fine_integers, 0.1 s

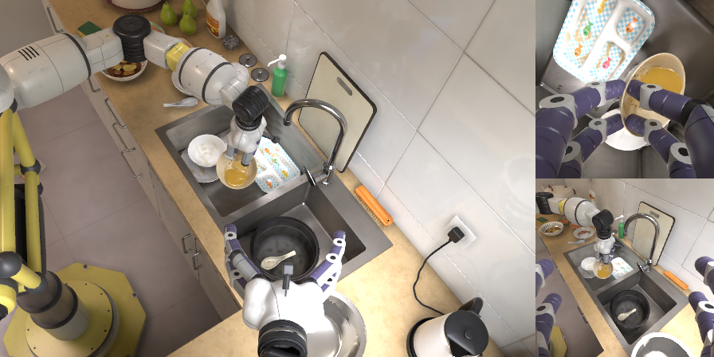R 712 -316 684, 31 84 -45, 95 -32 6, 202, tips 29 -117 235, 29 116 235, -29 116 235, -29 -116 235. L 789 260 182, 2 16 -99, -59 -79 -14, 0, tips 29 13 234, 29 -10 233, -29 -11 234, -29 14 234. Camera 489 -673 1648, 21 47 -86, 96 -26 9
71167,-31614,68440,-18288,-13656,-11746,20170,2949,-11663,23464,2948,11639,23471,-2948,11639,23471,-2948,-11639,23471,78898,26045,18181,-28357,9297,434,0,2913,1336,23410,2948,-969,23333,-2948,-1057,23368,-2948,1411,23440

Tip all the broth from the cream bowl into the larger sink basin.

71146,-31597,68461,-18291,-13649,-11767,20170,2949,-11659,23465,2948,11634,23473,-2948,11634,23473,-2948,-11634,23473,79051,24419,19327,-26910,10068,-317,0,2925,-1370,22082,2948,2605,21254,-2948,2903,21196,-2948,-2505,21332
